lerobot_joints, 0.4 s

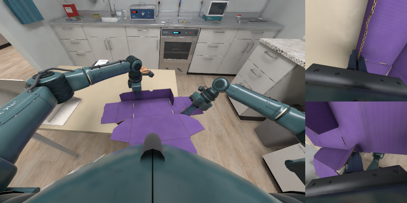R joints 51 53 -63 93 103 -74 25, 433 -184 832, -15 59 -80, 3 -80 -60, 0. L joints 79 17 -88 67 81 -83 -34, 553 85 844, 1 -1 -100, -99 -12 0, 3. Torso joints 370. Base. Head 0 49. Camera 106 0 1295, 66 0 -75, 0 -100 0
{"right_j1.pos": 51.2, "right_j2.pos": 52.8, "right_j3.pos": -63.2, "right_j4.pos": 93.1, "right_j5.pos": 103.5, "right_j6.pos": -74.1, "right_j7.pos": 24.8, "right_grip.pos": 0, "left_j1.pos": 78.6, "left_j2.pos": 17.4, "left_j3.pos": -88.4, "left_j4.pos": 66.9, "left_j5.pos": 80.9, "left_j6.pos": -83.4, "left_j7.pos": -33.6, "left_grip.pos": 2, "t1.pos": 370.0, "forward.pos": 0.0, "left.pos": 0.0, "turn_left.pos": 0.0, "pan.pos": 0.0, "tilt.pos": 48.6}

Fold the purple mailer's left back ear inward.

{"right_j1.pos": 62.2, "right_j2.pos": 37.6, "right_j3.pos": -70.7, "right_j4.pos": 83.3, "right_j5.pos": 91.7, "right_j6.pos": -85.7, "right_j7.pos": 36.8, "right_grip.pos": 0, "left_j1.pos": 78.1, "left_j2.pos": 17.2, "left_j3.pos": -88.9, "left_j4.pos": 66.5, "left_j5.pos": 80.3, "left_j6.pos": -82.9, "left_j7.pos": -33.5, "left_grip.pos": 0, "t1.pos": 369.6, "forward.pos": 0.0, "left.pos": -0.1, "turn_left.pos": 0.0, "pan.pos": 0.1, "tilt.pos": 48.6}
